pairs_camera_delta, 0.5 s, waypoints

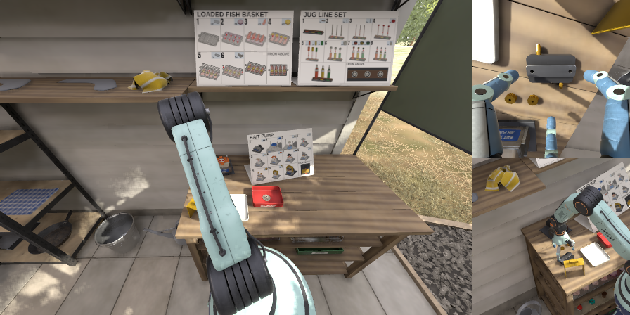R -168 168 872, -1 79 61, -96 -16 21, 114, tips 0 -65 147, 56 33 147, -56 32 147. Base. Head -90 38. Camera 718, 0 -79 -61

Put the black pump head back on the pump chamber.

position x=-1 y=+26 z=+21 rotation rx=+0.0 ry=+0.3 rz=-0.3 grip=-1 index index_x=+0 index_y=+0 index_z=+0 middle middle_x=+0 middle_y=+0 middle_z=+1 | base forward=+0 left=+0 turn_left=+0.0
